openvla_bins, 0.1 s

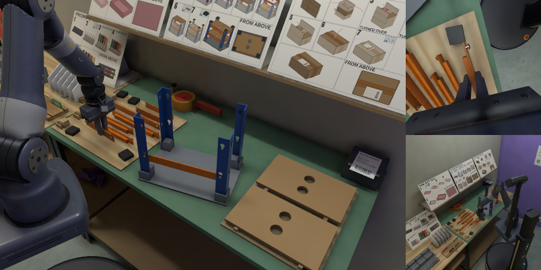R -366 -17 1182, -2 79 62, -63 47 -62, 12. Base. Camera 817, 2 -79 -62

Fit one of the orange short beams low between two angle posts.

136 120 118 127 139 137 1 128 128 128
